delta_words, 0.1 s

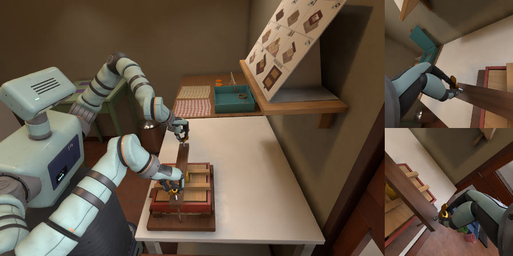R -91 479 398, 0 100 1, 100 0 5, 6, tips 14 25 104, 13 51 106, 6 36 56. L -77 481 661, 1 100 0, -68 1 -74, 6, tips 12 -26 104, 13 -52 106, 5 -37 56. Base. Camera 1455, -4 55 84, 100 8 0

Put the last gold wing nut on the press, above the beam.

R down 1 close 6t501504499i501495499m500501499 L left 1 ccw 1 close 6t500496499i500504499m500500500 B500500500
